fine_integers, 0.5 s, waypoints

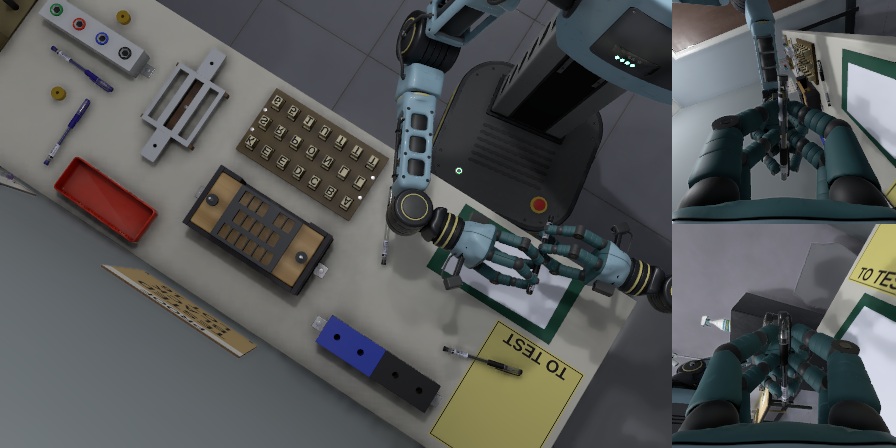R 432 -19 155, 3 100 -8, 29 -8 -95, 12, tips 19 -13 132, 19 15 132, -19 12 131, -19 -12 131. L 373 -3 135, 2 -100 -5, 32 5 -95, 5, tips 19 10 131, 19 -11 131, -19 -11 131, -19 10 130. Base. Camera 594 -286 1186, -10 -5 -99, -40 91 -1
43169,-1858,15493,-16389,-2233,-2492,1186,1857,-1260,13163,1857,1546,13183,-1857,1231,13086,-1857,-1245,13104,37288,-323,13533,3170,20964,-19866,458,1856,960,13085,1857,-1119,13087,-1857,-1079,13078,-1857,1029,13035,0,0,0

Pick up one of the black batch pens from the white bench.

43151,-1873,15464,-16502,-2265,-2497,2189,1857,-1998,13057,1857,2071,13075,-1857,1963,13090,-1857,-1975,13110,37339,-387,13457,3163,20982,-19869,0,1856,167,12767,1857,191,12521,-1857,135,12534,-1857,-148,12504,0,0,0
